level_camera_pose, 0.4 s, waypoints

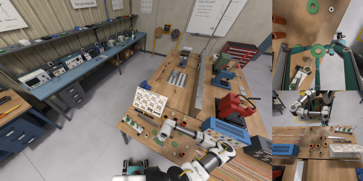R 226 1027 257, 0 100 0, -63 0 -78, 53, tips 0 -31 199, 30 16 199, -30 17 199. Base. Camera 1136, 0 73 68, 100 1 0
R556757314500600500437500422053t500500500i500500500m500500500 B500500500

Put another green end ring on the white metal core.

R525734339500600500437500422038t500504499i490497498m510497498
